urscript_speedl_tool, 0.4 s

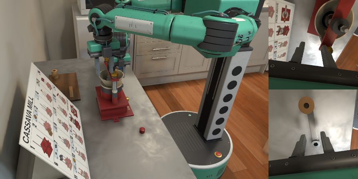R -55 610 1061, -1 100 0, 95 0 30, 36. L -96 419 762, 1 100 0, 91 -1 42, 41. Camera 655, 3 55 84, 100 -5 0

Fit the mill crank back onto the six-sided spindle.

speedl(in_tool([0.009, -0.001, 0.000, 0.00, 0.00, 0.00]), a=5) # right
rq_move(171) # right
speedl(in_tool([-0.006, 0.054, -0.001, 0.00, 0.00, 0.00]), a=5) # left
rq_move(158) # left
